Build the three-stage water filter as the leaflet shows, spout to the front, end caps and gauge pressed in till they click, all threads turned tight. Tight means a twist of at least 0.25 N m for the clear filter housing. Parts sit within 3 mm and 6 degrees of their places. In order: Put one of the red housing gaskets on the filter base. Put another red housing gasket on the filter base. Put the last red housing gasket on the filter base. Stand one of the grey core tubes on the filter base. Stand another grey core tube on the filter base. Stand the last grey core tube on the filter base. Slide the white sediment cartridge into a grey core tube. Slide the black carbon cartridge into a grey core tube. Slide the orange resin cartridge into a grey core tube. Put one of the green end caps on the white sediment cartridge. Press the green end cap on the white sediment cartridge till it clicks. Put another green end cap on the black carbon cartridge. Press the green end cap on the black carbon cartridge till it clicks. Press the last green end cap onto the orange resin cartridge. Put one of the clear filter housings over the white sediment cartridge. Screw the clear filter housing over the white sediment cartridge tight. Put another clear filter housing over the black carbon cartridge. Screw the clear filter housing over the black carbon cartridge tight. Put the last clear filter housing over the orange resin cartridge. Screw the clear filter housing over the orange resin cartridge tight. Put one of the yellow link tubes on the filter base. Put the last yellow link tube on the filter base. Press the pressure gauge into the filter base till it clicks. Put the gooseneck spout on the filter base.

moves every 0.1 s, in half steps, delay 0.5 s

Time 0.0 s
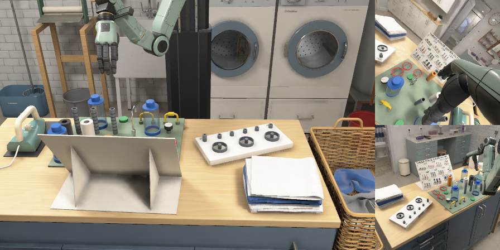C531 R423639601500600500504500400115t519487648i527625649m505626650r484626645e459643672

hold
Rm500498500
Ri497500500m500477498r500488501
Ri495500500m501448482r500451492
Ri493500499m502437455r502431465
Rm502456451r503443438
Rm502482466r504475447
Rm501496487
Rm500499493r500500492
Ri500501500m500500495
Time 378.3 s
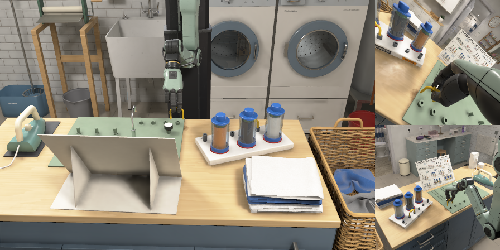C531 R485693606496600492499492400008t519542649i531569650m508569650r487551568e500677716

R584488447498484499500
R582484446498484499500
R580482448499484497500
R568494456497486497500
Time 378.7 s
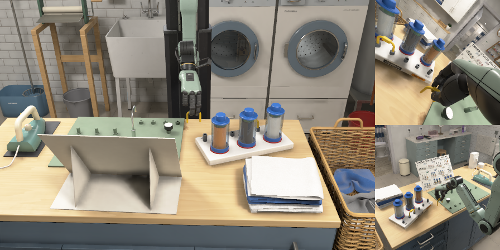C531 R504690595497600491511491401008t519542649i531569650m508569650r487551568e499677705

R552510467496490499500
R527520482498494499500
R508524496
R498516499
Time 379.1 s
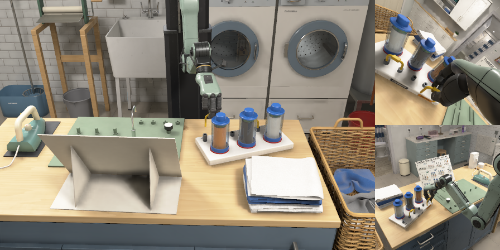C531 R522688583498599490522491403008t519542649i531569650m508569650r487551568e502675691

hold
hold
hold
hold
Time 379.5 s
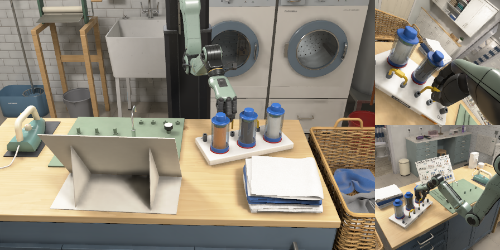C531 R534689576499599489530490405008t519542649i531569650m508569650r487551568e505673684

hold
hold
hold
hold
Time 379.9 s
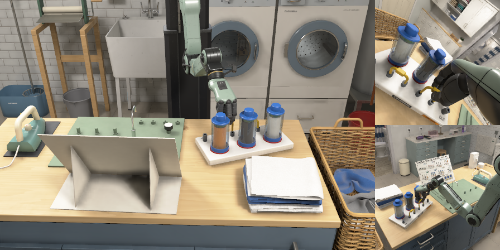C531 R534691575499599489530490405008t519542649i531569650m508569650r487551568e504674685

R500502500
R500506500
R500506500
R500504500
R500504500
R500504500
R500504500
R500504500
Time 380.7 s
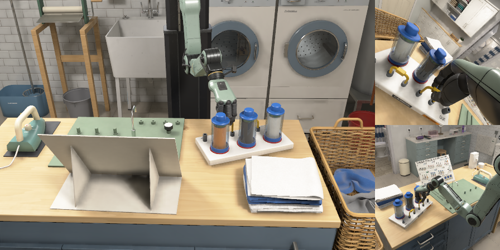C531 R534692575499599489530490405008t519542649i531569650m508569650r487551568e504674685

hold
hold
hold
hold
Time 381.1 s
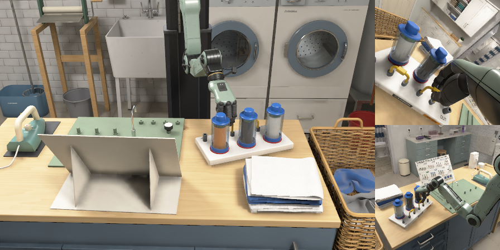C531 R534693575499599489530490405008t519542649i531569650m508569650r487551568e504674686

hold
R500510500
R500518500
R500518500
R500512500
hold
R498504499
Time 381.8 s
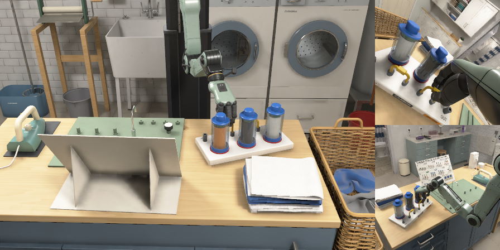C531 R534693575499599489530490405008t519542649i531569650m508569650r487551568e504674686

R498504499t503517495m499492497r500501499
hold
hold
Rt501509497i499496499m500496498
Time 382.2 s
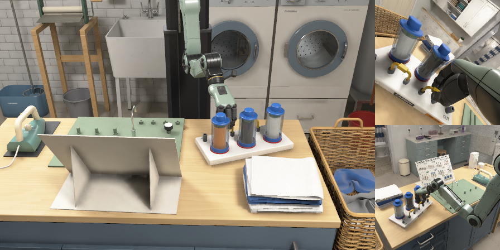C531 R534696575499599489530489405008t519542649i531569650m508569650r487551568e504674687

R498502499t499500500i500499500m501500500r500499501
Rt500499500i500501500
Rm500501500
Rt500500499i500501500
R500500500t500499500i500501500m499502500
